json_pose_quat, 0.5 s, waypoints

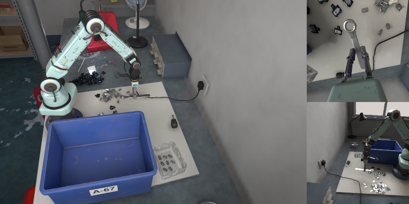R 324 148 88, 0 0 -100, -17 98 0, 16. Camera 354 -654 858, 6 70 -71, 100 -2 7
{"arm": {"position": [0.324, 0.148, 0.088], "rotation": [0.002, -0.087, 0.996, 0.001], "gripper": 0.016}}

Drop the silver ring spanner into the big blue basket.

{"arm": {"position": [0.282, -0.002, 0.217], "rotation": [0.002, -0.087, 0.996, 0.002], "gripper": 0.000}}
